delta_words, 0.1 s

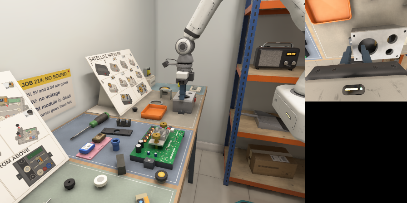R 136 277 795, 0 100 0, 34 0 94, 26. Base. Camera 357, 0 35 94, 100 1 0

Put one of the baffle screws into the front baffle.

R right 13 up 12 away 24 ccw 5 close 7 B500500500
